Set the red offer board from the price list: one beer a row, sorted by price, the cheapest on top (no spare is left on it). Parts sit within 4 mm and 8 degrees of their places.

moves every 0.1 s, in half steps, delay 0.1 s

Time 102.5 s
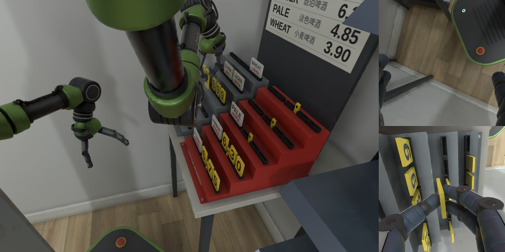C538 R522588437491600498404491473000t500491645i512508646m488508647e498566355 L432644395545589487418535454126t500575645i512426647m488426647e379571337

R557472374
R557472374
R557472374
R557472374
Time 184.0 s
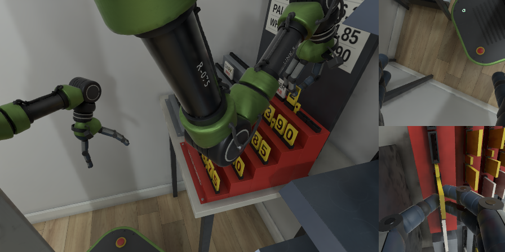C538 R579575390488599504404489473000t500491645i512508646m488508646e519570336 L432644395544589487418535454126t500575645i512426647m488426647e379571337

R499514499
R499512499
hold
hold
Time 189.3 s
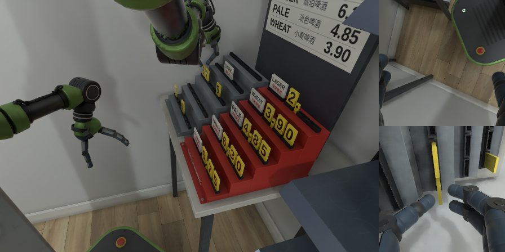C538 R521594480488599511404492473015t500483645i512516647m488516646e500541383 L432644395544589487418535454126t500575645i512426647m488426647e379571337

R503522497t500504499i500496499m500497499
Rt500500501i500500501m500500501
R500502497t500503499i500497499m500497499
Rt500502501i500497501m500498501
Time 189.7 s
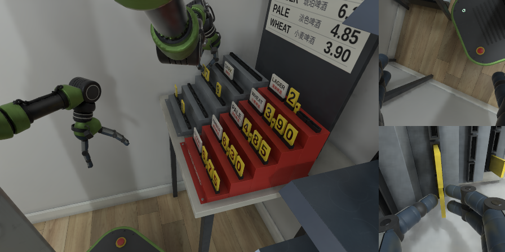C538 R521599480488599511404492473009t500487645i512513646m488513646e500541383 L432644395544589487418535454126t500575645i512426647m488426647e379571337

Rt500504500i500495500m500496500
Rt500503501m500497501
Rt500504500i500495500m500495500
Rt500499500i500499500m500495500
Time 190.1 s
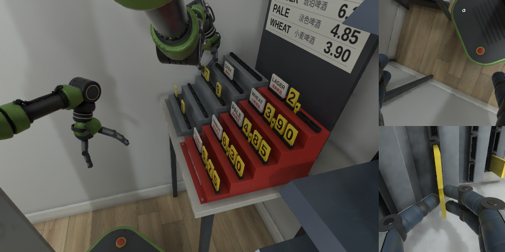C538 R521599480488599511404492473003t500489645i512509647m488510647e500541383 L432644395544589487418535454126t500575645i512426647m488426647e379571337

Rt500501499i500499499m500499499
Rt500507497i500495498m500496498
Rt500513494i500491496m500493496
R500494497t500516493i500488495m500490496
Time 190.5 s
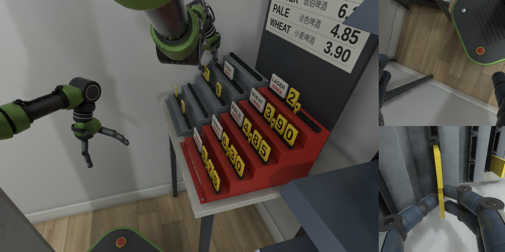C538 R521599480488599511404492473001t500490645i512508647m488509646e500541383 L432644395544589487418535454126t500575645i512426647m488426647e379571337

R500476497t500514493m500489495
R500454497t500513494
R500420497
R504398493
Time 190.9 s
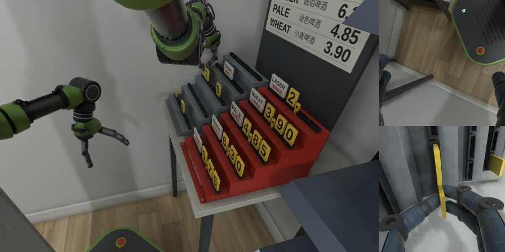C538 R521596480488599511404492473000t500491644i512508647m488508646e500541383 L432644395544589487418535454126t500575645i512426647m488426647e379571337

R516388471
R531396445
R548420414
R560446395
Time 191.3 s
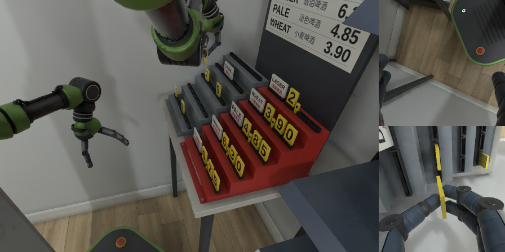C538 R523579477489599512404492473000t500491644i512508647m488508646e501543382 L432644395545589487418535454126t500575645i512426647m488426647e379571337

R567466385
R568474381
R569478379
R569478379
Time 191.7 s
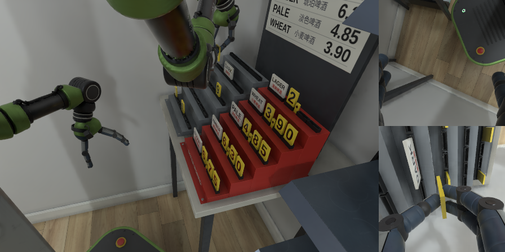C538 R535571457489599512404492473000t500491644i512508647m488508646e506555369 L432644395544589487418535454126t500575645i512426647m488426647e379571337

R569478379
R569476379499500501500
R569476379
R569476379
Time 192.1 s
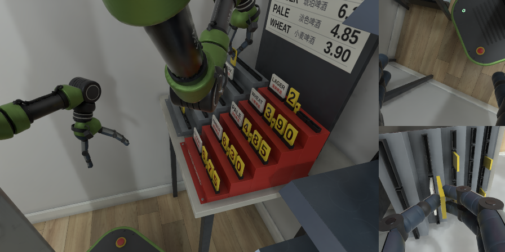C538 R545567440488599512404492473000t500491644i512508647m488508646e510560362 L432644395544589487418535454126t500575645i512426647m488426647e379571337

R569478379
R568478381497500500500
R568476381
R568476381
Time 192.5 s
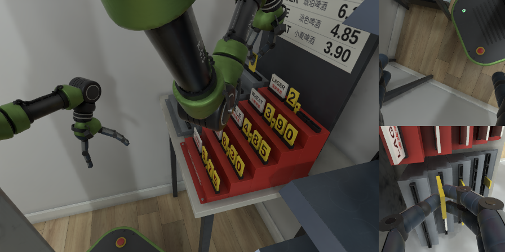C538 R559563418488599512404491473000t500491644i512508647m488508646e516565350 L432644395544589487418535454126t500575645i512426647m488426647e379571337

R568476381499500501500
R568476381
R568476381
R566480382
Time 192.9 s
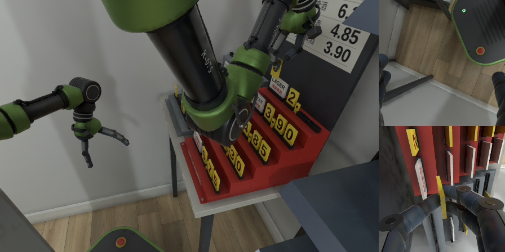C538 R569560401487599511404491473000t500491644i512508647m488508646e521566344 L432644395544589487418535454126t500575645i512426647m488426647e379571337

R564502388
R559526397
R542556424
R523572454i500488494
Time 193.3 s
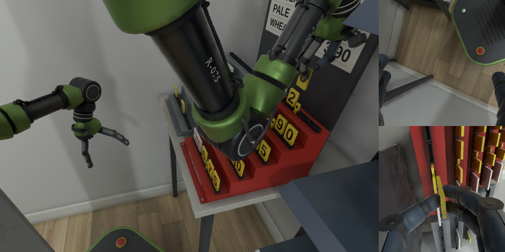C538 R580559382487598511404490473000t500491644i512508647m488508646e525568336 L432644395544589487418535454126t500575645i512426647m488426647e379571337

R507572480
R501560493
R499536499
hold
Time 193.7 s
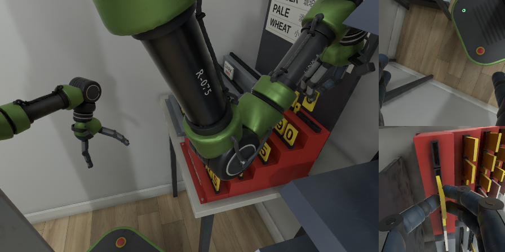C538 R583571376487598511404490472000t500491645i512508646m488508646e520571329 L432644395544589488418535454126t500575645i512426647m488426647e379571337

hold
hold
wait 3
R497498500
hold
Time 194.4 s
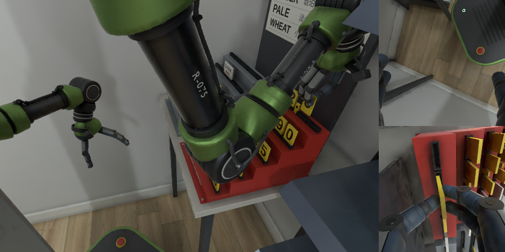C538 R583573376487599511404490473000t500491645i512508646m488508646e519572328 L432644395544589487418535454126t500575645i512426647m488426647e379571337

hold
R496502499499500501500
R497506497497502503500
R497510497
R500512497
R499514499
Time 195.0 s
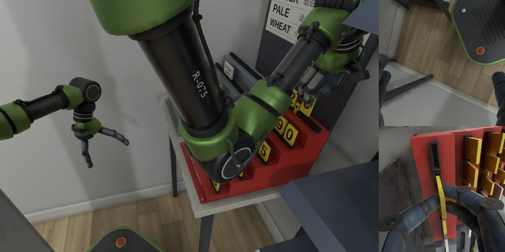C538 R583574376486598510404489473000t500491645i512508646m488508646e519572328 L432644395544589487418535454126t500575645i512426647m488426647e379571337

R499514499
R499512499
R499512499
R499510499
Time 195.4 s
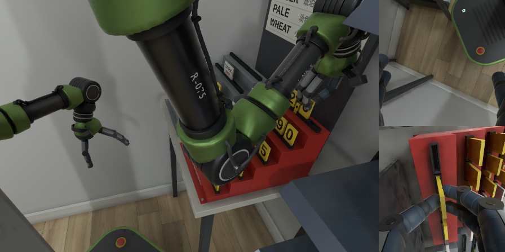C538 R583577376486598510404489474000t500491645i512508646m488508646e518573328 L432644395544589487418535454126t500575645i512426647m488426647e379571337

hold
hold
hold
Rt500511495
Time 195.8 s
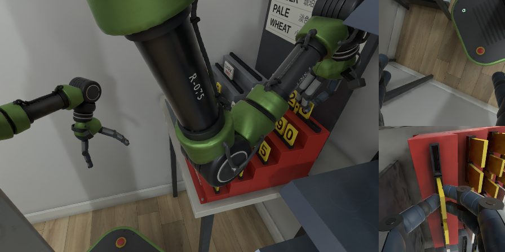C538 R583578376486598510404489474000t500491645i512508646m488508646e517573327 L432644395544589487418535454126t500575645i512426647m488426647e379571337

Rt500505498i500494498m500495498
Rt500499500i500501500m500501500
Rt500499500i500502500m500502500
Rt500498500i500503500m500503500
Rt500497500i500503500m500503500
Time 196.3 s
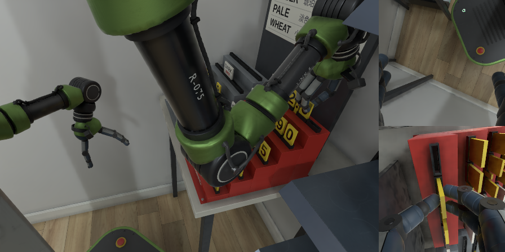C538 R583578376486598510404489474003t500490645i512510647m488510646e517573327 L432644395544589487418535454126t500575645i512426647m488426647e379571337

hold
Ri500502500m500502500
Rm500501500
R499486499t500496500i500504500m500503500
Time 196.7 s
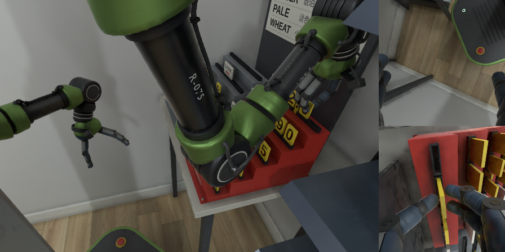C538 R583578376486598510404489474008t500487645i512512647m488513646e517573327 L432644395544589487418535454126t500575645i512426647m488426647e379571337

R497466500
R486442512
R469428528
R446442554
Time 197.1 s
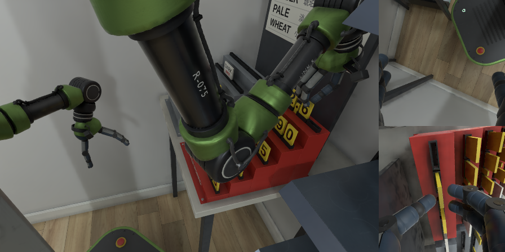C538 R582572377486598510404489474015t500483645i512516647m488515647e519572329 L432644395544589488418535454126t500575645i512426647m488426647e379571337

R426472573499500499500
R412506588
R407528591
R407538591
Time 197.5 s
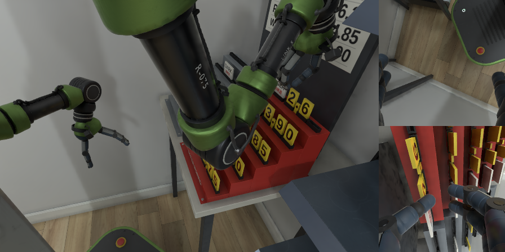C538 R571568389487599509404489474015t500483645i512516647m488516647e518571335 L432644395544589487418535454126t500575645i512426647m488426647e379571337

R410542591499500499500
R410542591
R410542591
R408544592
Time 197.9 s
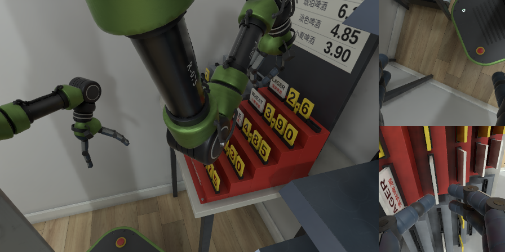C538 R555575405487599508404490474015t500483645i512516647m488516647e510572338 L432644395544589487418535454126t500575645i512426647m488426647e379571337

R408542592500498500500
R408542592499498499500
R410542591
R410542591
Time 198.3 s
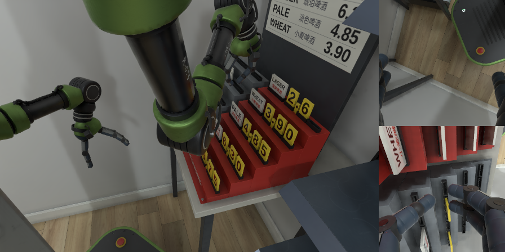C538 R540583420488599507404490473015t500483645i512516647m488516647e504571342 L432644395544589487418535454126t500575645i512426647m488426647e379571337

R410542591
R410542591500500500500
R410542591
R410542591499500499500
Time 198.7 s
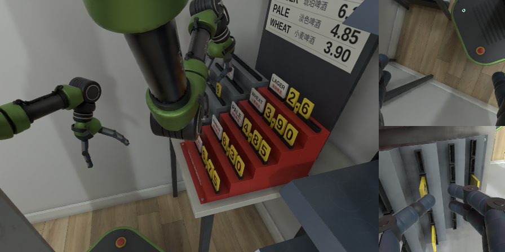C538 R525590436488599506404490473015t500483645i512516647m488516647e499569349 L432644395544589487418535454126t500575645i512426647m488426647e379571337

R410542591
R410540591500500497500
R410542591
R411542589
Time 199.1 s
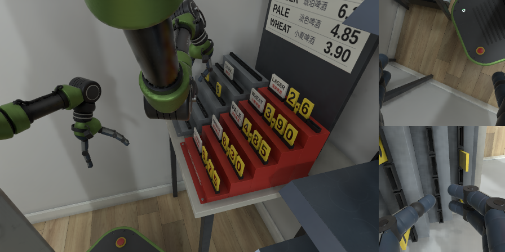C538 R510598451489599505404491474015t500483645i512516647m488516647e494564359 L432644395544589487418535454126t500575645i512426647m488426647e379571337

R411540589501498499500
R418540582
R428542570
R449544551500500500500
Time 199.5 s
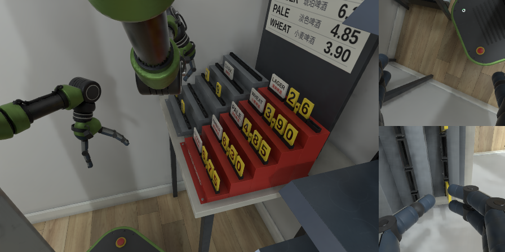C538 R494606468490599504404492473015t500483645i512516647m488516647e487552374 L432644395544589487418535454126t500575645i512426647m488426647e379571337

R469542531
R485532513
R494518503
R499506499
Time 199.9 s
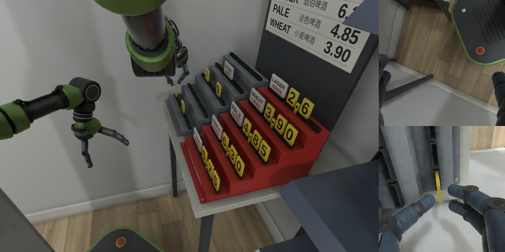C538 R490612472490599504404492473015t500483645i512516647m488516647e485547379 L432644395544589487418535454126t500575645i512426647m488426647e379571337

hold
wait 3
R503498497
hold
R504498496
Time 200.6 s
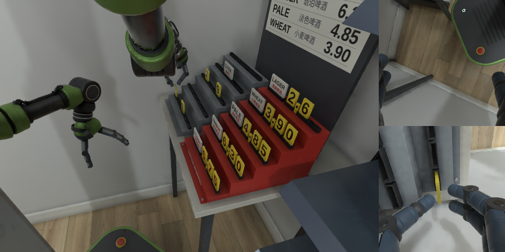C538 R490612472490599504404492473015t500483645i512516647m488516647e485547379 L432644395544589487418535454126t500575645i512426647m488426647e379571337

hold
hold
hold
R500516497
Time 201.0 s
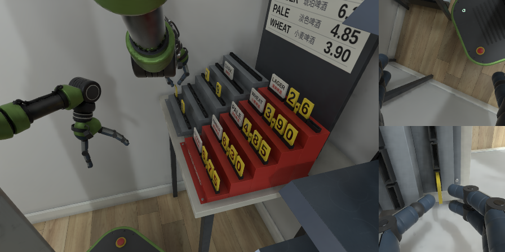C538 R490612472490599504404492473015t500483645i512516647m488516647e485547379 L432644395544589487418535454126t500575645i512426647m488426647e379571337

R500534497t500502501i500498500m500498500
R501542499t500503499i500497499m500497499
R503536497t500502500i500498500m500499500
R503522497t500504499i500496499m500496499
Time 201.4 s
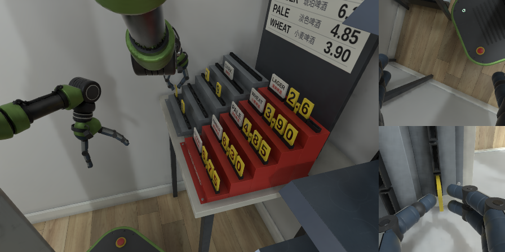C538 R490617472490599504404492473012t500485645i512514646m488514646e485547379 L432644395544589487418535454126t500575645i512426647m488426647e379571337

R503510497t500500501i500500501m500500501
Ri500501500
Rt500502501i500497501m500497501
Rt500505500i500495500m500495500
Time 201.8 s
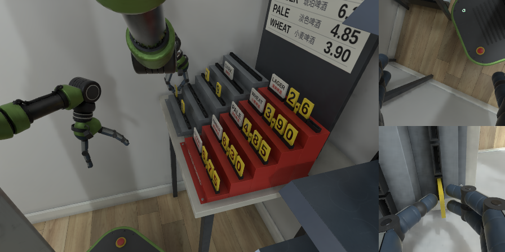C538 R490620472490599504404492473010t500486646i512514647m488513647e485546380 L432644395544589487418535454126t500575645i512426647m488426647e379571337

Rm500494500
Rt500506500i500494500m500494500
R500494497t500501500i500499500m500499500
R500478497t500506497i500495498m500495497
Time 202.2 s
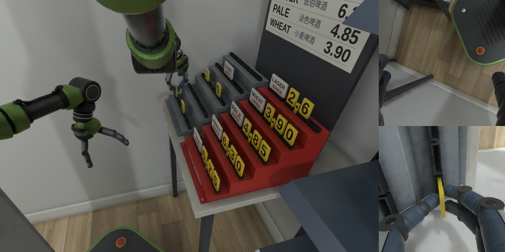C538 R490620472490599504404492473002t500490646i512509647m488509648e485546380 L432644395544589487418535454126t500575645i512426647m488426647e379571337

R503456494t500511494i500491495m500491495
R513432482t500515492i500488494m500488494
R529418465
R552420439m500488495
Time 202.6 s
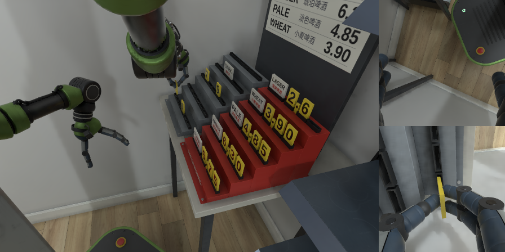C538 R491612471490599504404492473000t500491645i512508646m488508647e485548378 L432644395544589487418535454126t500575645i512426647m488426647e379571337

R571432419
R583442405
R587444401
R586444399
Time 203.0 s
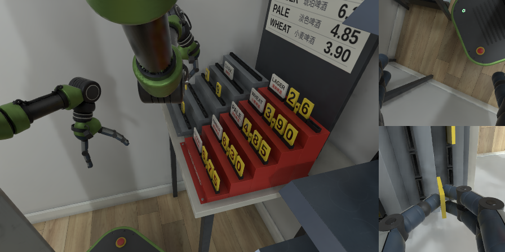C538 R503601459490599505404492473000t500491645i512508646m488508647e490558367 L432644395545589487418535454126t500575645i512426647m488426647e379571337

R587444398
R587446398499500501500
R588446399
R588446399
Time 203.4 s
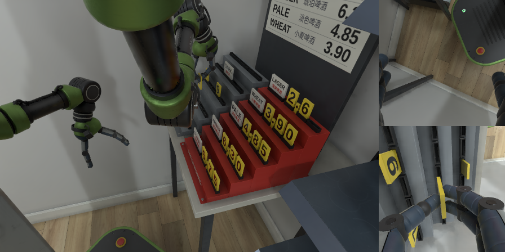C538 R517592442490599505404491473000t500491645i512508646m488508647e495566356 L432644395545589487418535454126t500575645i512426647m488426647e379571337

R587446401
R587446401
R587446401
R586446399
